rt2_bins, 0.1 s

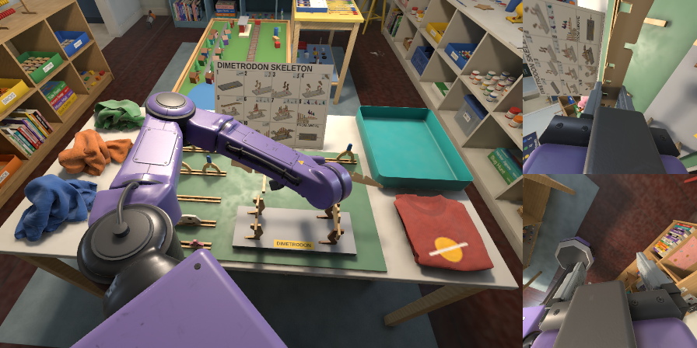R 416 -568 379, 0 0 -100, 0 -100 0, 94. L 482 307 163, 46 60 -66, -48 -46 -75, 29. Base. Head 47 50. Camera 102 57 678, 43 47 -77, 74 -68 0

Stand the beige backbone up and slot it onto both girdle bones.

0 128 128 128 128 128 128 0 123 121 132 138 118 128 203 128 128 128 128 128
